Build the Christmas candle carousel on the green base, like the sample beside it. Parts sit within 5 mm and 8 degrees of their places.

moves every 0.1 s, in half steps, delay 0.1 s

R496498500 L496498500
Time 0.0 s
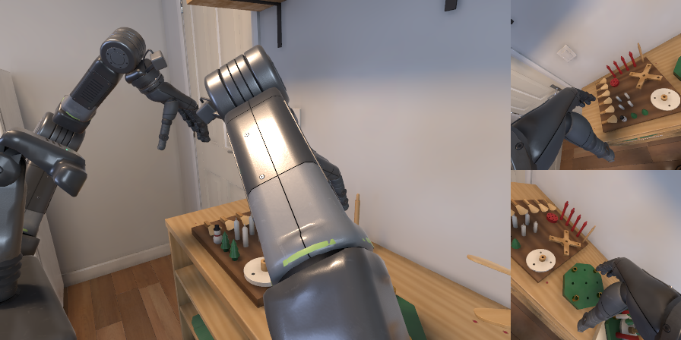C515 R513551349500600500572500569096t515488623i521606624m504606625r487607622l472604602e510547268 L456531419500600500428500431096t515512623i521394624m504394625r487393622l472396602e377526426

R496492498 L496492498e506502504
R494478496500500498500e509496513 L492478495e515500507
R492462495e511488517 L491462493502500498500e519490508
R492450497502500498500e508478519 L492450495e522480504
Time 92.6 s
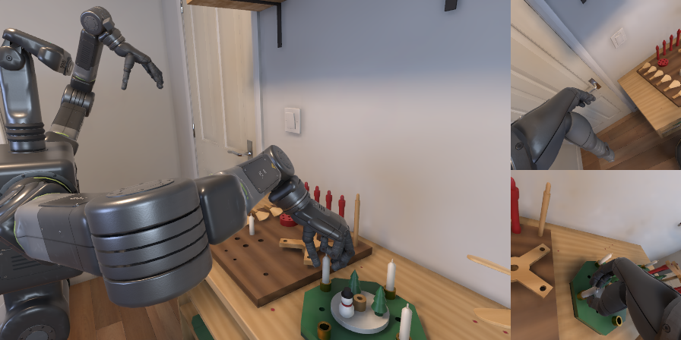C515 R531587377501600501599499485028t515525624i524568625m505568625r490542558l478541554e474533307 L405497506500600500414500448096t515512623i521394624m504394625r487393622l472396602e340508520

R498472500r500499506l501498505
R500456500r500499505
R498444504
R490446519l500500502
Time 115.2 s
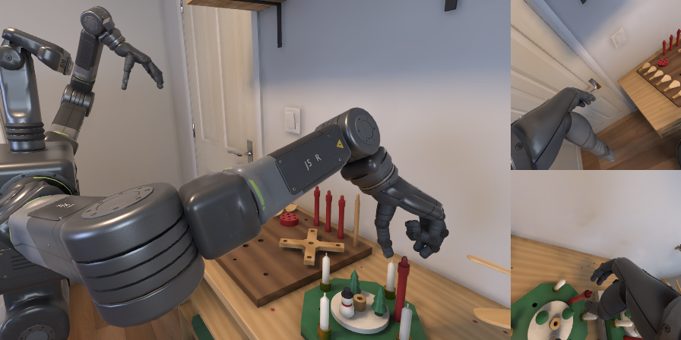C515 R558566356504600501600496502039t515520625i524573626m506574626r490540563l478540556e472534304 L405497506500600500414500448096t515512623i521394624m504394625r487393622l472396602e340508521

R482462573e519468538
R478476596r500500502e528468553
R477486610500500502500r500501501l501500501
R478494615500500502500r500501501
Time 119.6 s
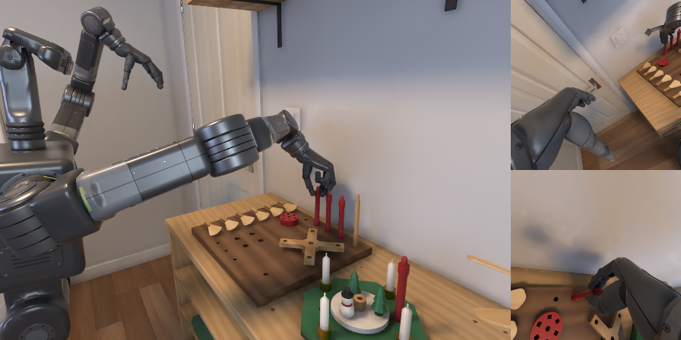C515 R541577451500600500600500503009t515533624i524555625m506559625r490541558l479540552e485526377 L405497507500600500414500448096t515512623i521394624m504394625r487393622l472396602e340507521

R498476496
R498458496
R497448492r499501499l500501499e492474499
R492446471e494466471
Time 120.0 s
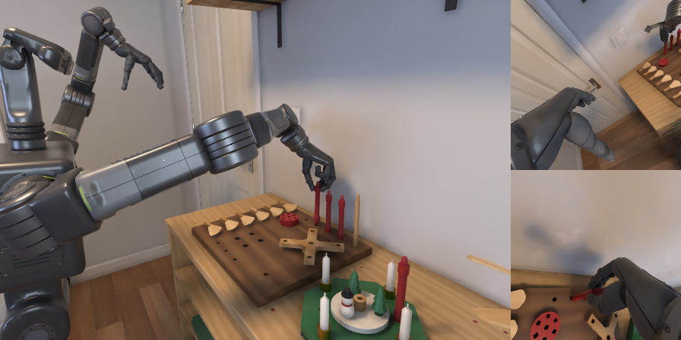C515 R541572451500600500600500503009t515533624i524555625m506559625r490542556l478541552e484525377 L405497507500600500414500448096t515512623i521394624m504394625r487393622l472396602e340508521

R489452445
R491464413
R497476393
R502488382
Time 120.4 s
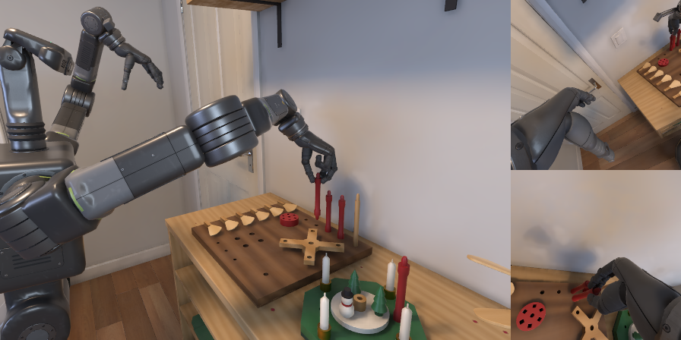C515 R539563436500600500600500503009t515533624i524555625m506559625r490542556l478542551e485518360 L405497507500600500414500448096t515512623i521394624m504394625r487393622l472396602e340508520

R506496382e499500392
R510504384e493504397
R514506385e488512399
R516508385e486520402
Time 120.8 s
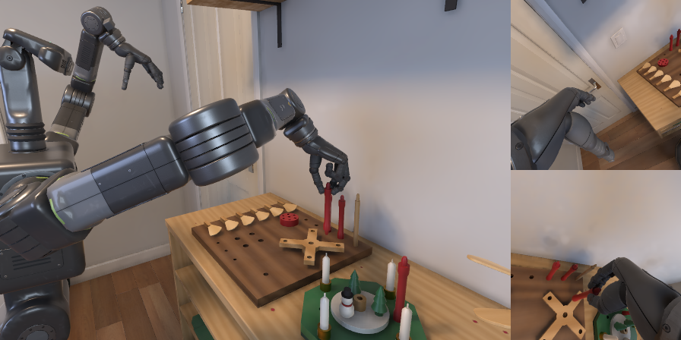C515 R541564414500600500600500503009t515533624i524555625m506559625r490542556l478542551e484519343 L405497506500600500414500448096t515512623i521394624m504394625r487393622l472396602e340508521

R516510387e482524408
R518510385e477528412
R518512385e473530415
R515510395
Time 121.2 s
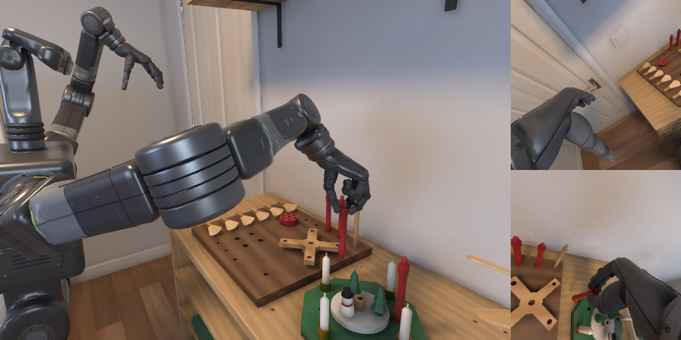C515 R544566391500600500600500503009t515533624i524555625m506559625r490542556l478542551e481523324 L405497506500600500414500448096t515512623i521394624m504394625r487393622l472396602e340508521

R512508411
R507506438
R503506464
R499504486
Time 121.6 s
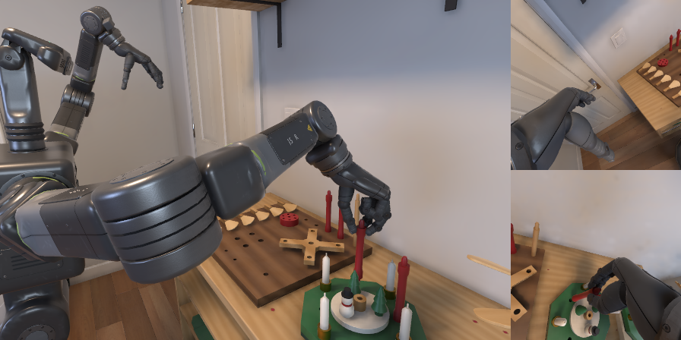C515 R546568374500600500600500503009t515533624i524555625m506559625r490542556l478542551e475529311 L405497506500600500414500448096t515512623i521394624m504394625r487393622l472396602e340508521

hold
hold
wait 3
R500498502
Rt500511497r500501500
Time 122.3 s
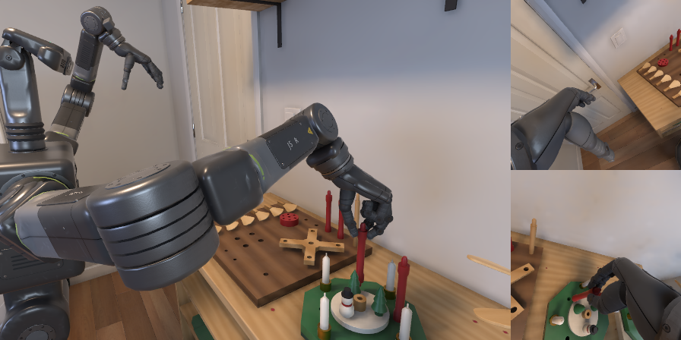C515 R546569373500600500600500503009t515533624i524555625m506559625r490542556l478542551e475530309 L405497506500600500414500448096t515512623i521394624m504394625r487393622l472396602e340508521

R498498502
hold
hold
Rr500499500
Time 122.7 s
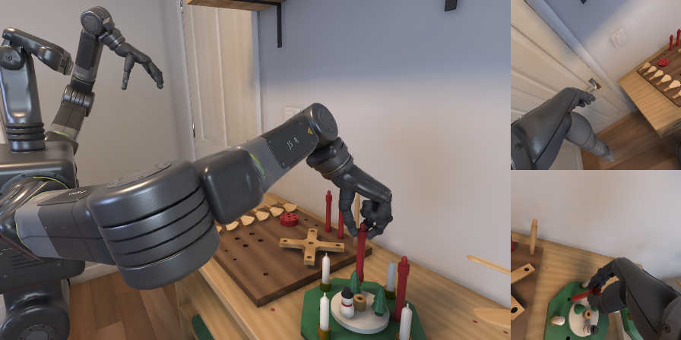C515 R546569374500600500600500503009t515533624i524554625m506559625r490543556l478542551e475530309 L405497506500600500414500448096t515512623i521394624m504394625r487393622l472396602e340508521

Rm500495498
hold
Rr500499500
hold
Rr500499501
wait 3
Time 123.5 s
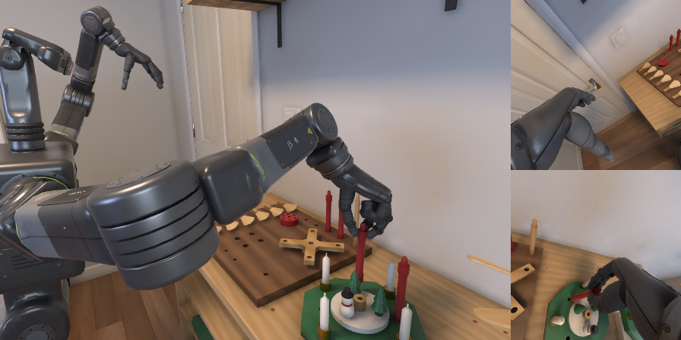C515 R546569373500600500600500503009t515533624i524554625m506559625r490541557l478542551e475530309 L405497506500600500414500448096t515512623i521394624m504394625r487393622l472396602e340508521

R498502506
R497506510498502500500
R497510510
R497510508
R498510504
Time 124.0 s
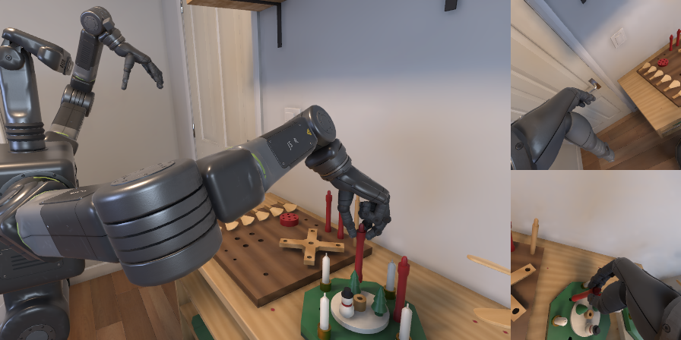C515 R546570375500600499600500502009t515533624i524554625m506559625r490541557l478542551e475530310 L405497506500600500414500448096t515512623i521394624m504394625r487393622l472396602e340508521

R498510502
R498512500
R498512500
hold
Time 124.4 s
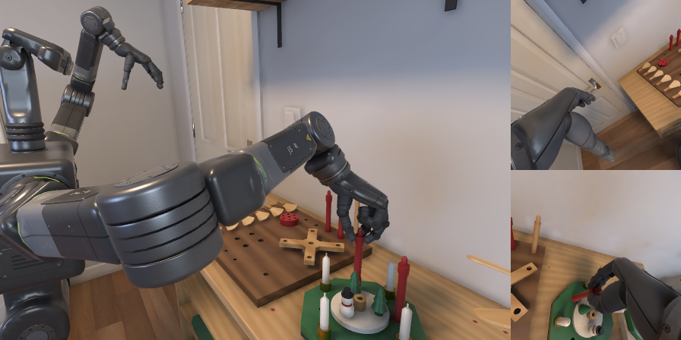C515 R546573375500600499600500502009t515533624i524554625m506559625r490541557l478542551e476531311 L405497506500600500414500448096t515512623i521394624m504394625r487393622l472396602e340508521

R498502498
hold
R498498500
R500498500t500508498i499496499m500496499r500499500
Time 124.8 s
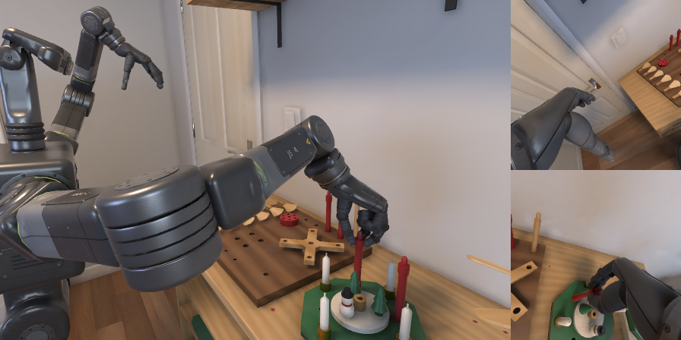C515 R546574375500600499600500502009t515533624i524554625m506559625r490541557l478542551e476531310 L405497506500600500414500448096t515512623i521394624m504394625r487393622l472396602e340508521

R500506500t500503499i500499499m500499499
R500514500t500499500i500501500m500501500r500501500
R498512500t500499500m500501500r500501500
R498504500t500498500i500502500m500502500
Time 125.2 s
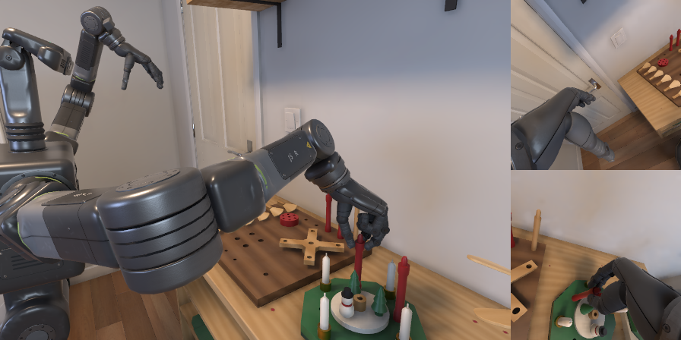C515 R546576375500600499600500502012t514532624i524556625m506561626r490541557l478542551e476532310 L405497506500600500414500448096t515512623i521394624m504394625r487393622l472396602e340508521

Rt500498500i500503500m500502500
Rt500494500i500508500m500506500r500500501l500499501
Rt501490500i500515500m500510500r500499504
R500496500t501490500i500515500m500510500l501498505
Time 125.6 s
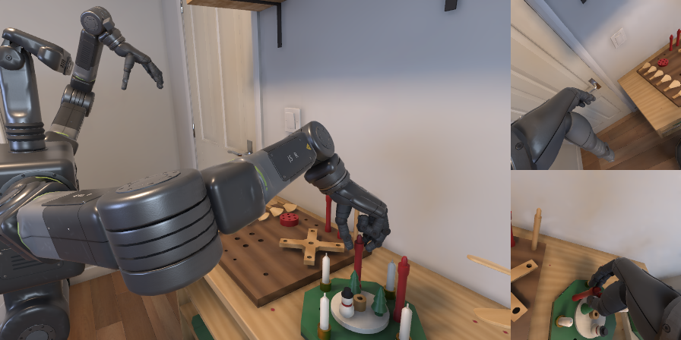C515 R546576375500600499600500502025t515526624i524564625m506567626r490541558l478541552e476532310 L405497506500600500414500448096t515512623i521394624m504394625r487393622l472396602e340508521

R500486500t500494500r500499506l501499504
R500472500r500500505l501498504e496486500
R498454502l501499503e498482504
R498442506r500500502e499480508
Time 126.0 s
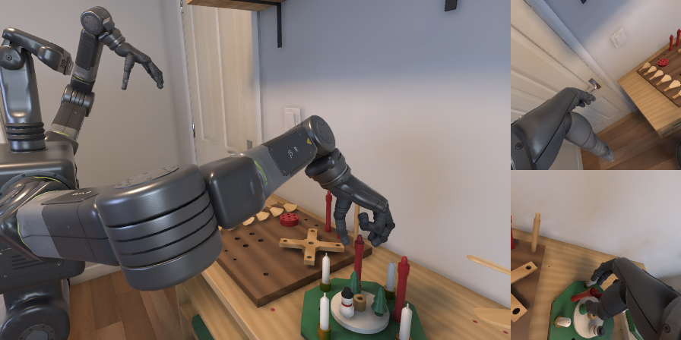C515 R546571375500600499600500502039t515520624i524574625m506574626r490540565l479539557e475530310 L405497506500600500414500448096t515512623i521394624m504394625r487393622l472396602e340508521

R500444524l500500502e508474525
R504450549r500500501e516466546
R503466581500504500500
R501484602500508498500l500500501
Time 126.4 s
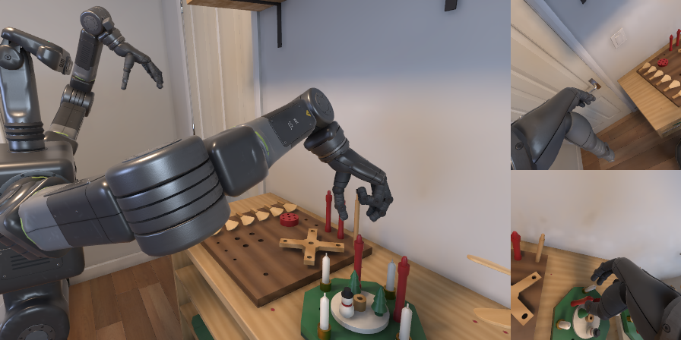C515 R547562384500600499600500501039t515520624i524574625m506574626r490540566l479539559e478524319 L405497506500600500414500448096t515512623i521394624m504394625r487393622l472396602e340508521

R498498616500510498500
R496508618500512500500e527476609
R494512616500512500500e521482610
R494512616500512500500e515490614
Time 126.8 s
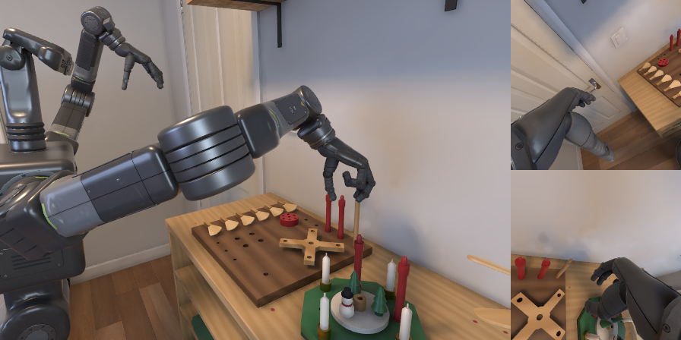C515 R547562406500600499600500494039t515520624i524574625m506574626r490540566l479539559e483520335 L405497506500600500414500448096t515512623i521394624m504394625r487393622l472396602e340508520

R496514614502512500500e510500617
R499514612502510498500e502504619
R501514604500506498500
R500510590500504498500
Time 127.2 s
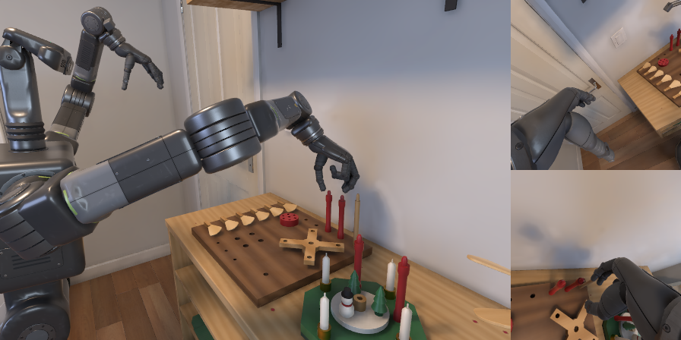C515 R547566430500600499599500486039t515520624i524574625m506574626r490540566l479539559e486519359 L405498507500600500414500448096t515512623i521394624m504394625r487393622l472396602e340508521

R501508562
R501508534
R501504512
R500500502502500500500
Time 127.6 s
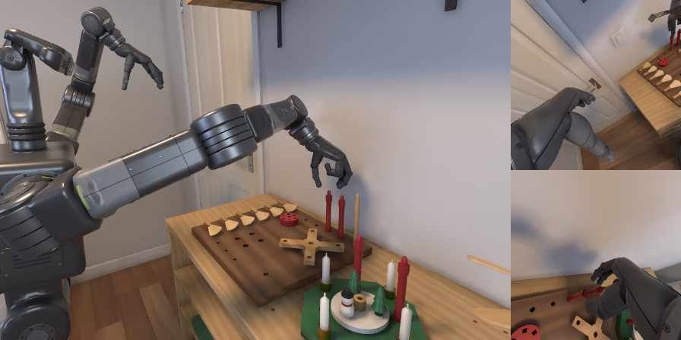C515 R547568442500600499599500485039t515520624i524574625m506574626r490540566l479539559e484523376 L405497507500600500414500448096t515512623i521394624m504394625r487393622l472396602e340508520

hold
hold
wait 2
R499498494
hold
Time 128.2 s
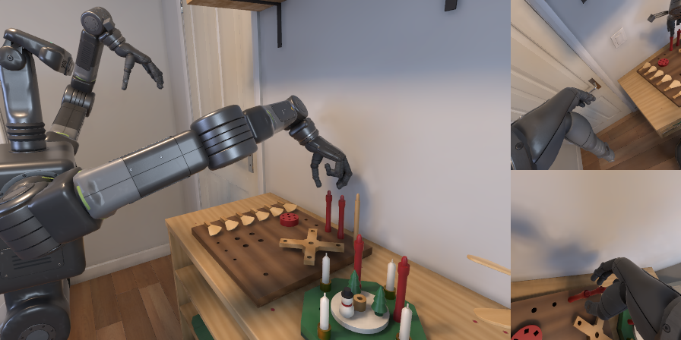C515 R547568442500600500599500485039t515520624i524574625m506574626r490540566l479539559e484523376 L405497507500600500414500448096t515512623i521394624m504394625r487393622l472396602e340508520

hold
hold
R500506496t500503500i499497500m501497500
R500516496t500505500i499495500m501494500
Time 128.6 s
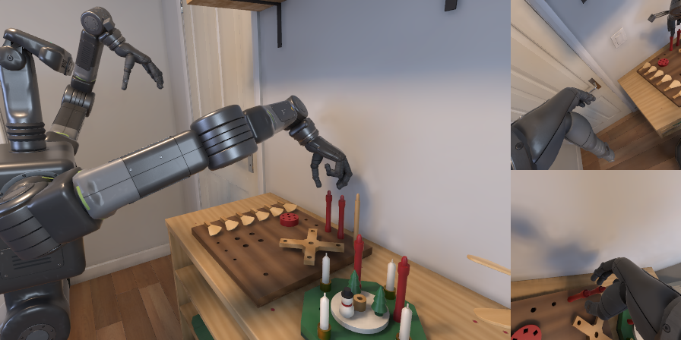C515 R547569442500600500599500485038t515520624i524574625m506573626r490540566l479539559e484523375 L405497507500600500414500448096t515512623i521394624m504394625r487393622l472396602e340508520

R500530496t500505500
R500538496t500504500i500495500m500494500
R501534494t500504500i500495500m500494500
R500524496t500504500m500494500
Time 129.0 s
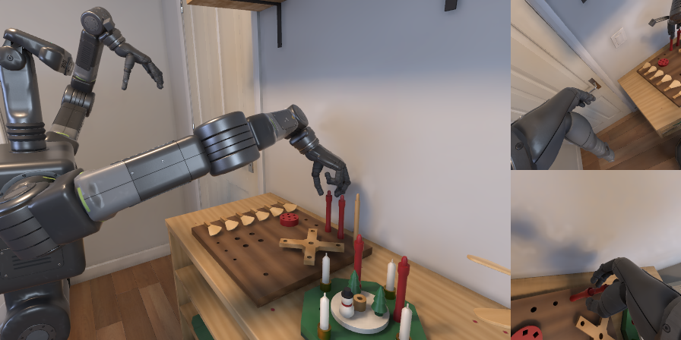C515 R547575442500600500599500485027t515525624i523568625m507566626r490540566l479539559e485525375 L405497507500600500414500448096t515512623i521394624m504394625r487393622l472396602e340508520

Rt500504500i500495500m500494500
R498502498t500504500i500495500m500494500
Rt500504500i500495500m500494500
Rt500504500i500495500m500494500
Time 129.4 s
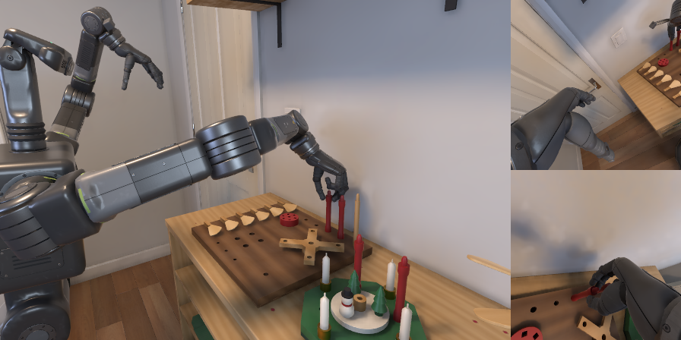C515 R547577441500600500599500485014t515531624i523561625m507558626r490540566l479539559e486527374 L405497507500600500414500448096t515512623i521394624m504394625r487393622l472396602e340508520

Rt500505500i500495500m500494499
Rt500502500i500499500m500498499
Rt500507498i500499499m499497498r500500499
Rt501511496i499497498m499496497r500500497l501501498
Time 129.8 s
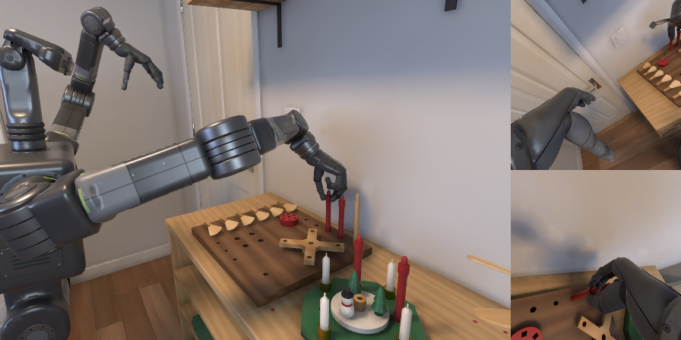C515 R547577441500600500599500485012t515531625i524559626m507556626r490540566l479539559e486527374 L405497507500600500414500448096t515512623i521394624m504394625r487393622l472396602e340508520

R498496498t501513496i499495498m499494497
R498488498t501511497i499493498m500495498r500500497l501500497e496490502
R498474498r500500497l500500497e494482505
R498454496i498492498r500500497 Le494498498
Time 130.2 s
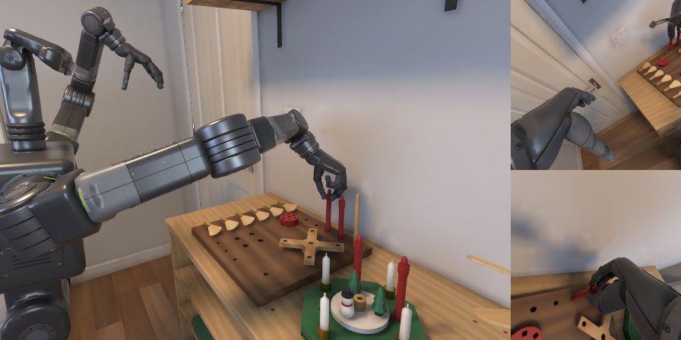C515 R547575442500600500599500485009t515533624i524560625m506554625r490540562l479539556e485525374 L405497507500600500414500448096t515512623i521394624m504394625r487393622l472396602e340508520

R497442492r500500497l500500498
R492432473r500500497l500501498
R486434451
R482438422r500501498l500501498
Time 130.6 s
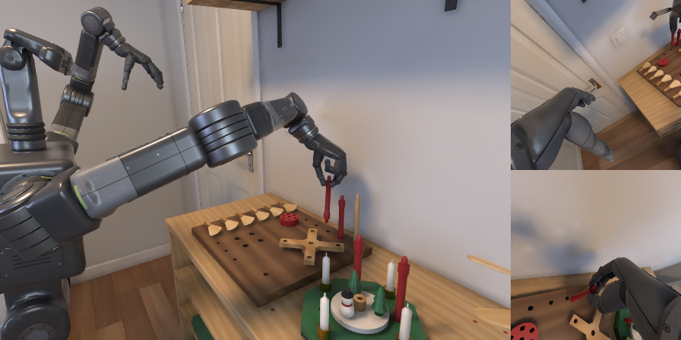C515 R546565438500600500599500485009t515533624i524560626m506554625r490540559l479540554e484521373 L405498507500600500414500448096t515512623i521394624m504394625r487393622l472396602e339507520

R480446404
R481454392
R483460390t500511497i499492497m500497499r499501499l500501499e491482397
R485468390e485490396
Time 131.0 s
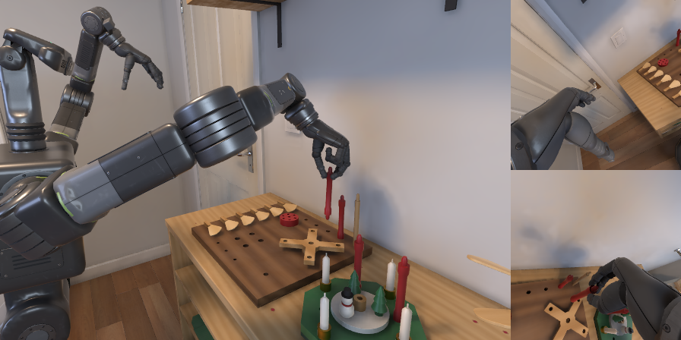C515 R542553416500600500599500485009t515533624i524560626m506554625r490541557l478541552e483514348 L405497506500600500414500448096t515512623i521394624m504394625r487393622l472396602e339507520

R487472389e482498400
R490476385r500501499e480508400
R492480385e476514404
R493484387
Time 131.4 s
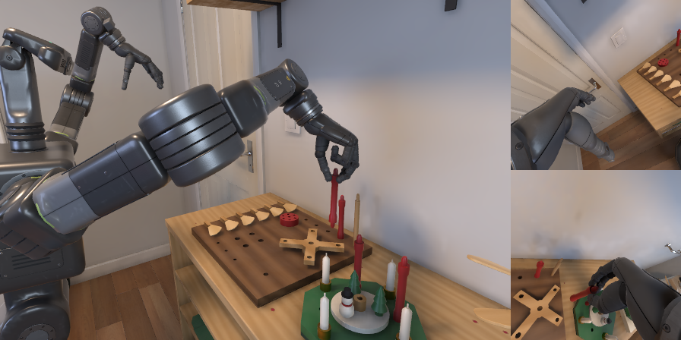C515 R540548393500600500599500485009t515533624i524559625m506554625r490542556l478542551e479515327 L405497506500600500414500448096t515512623i521394624m504394625r487393622l472396602e339507520

R493490387
R493494387
R495502387
R497512387
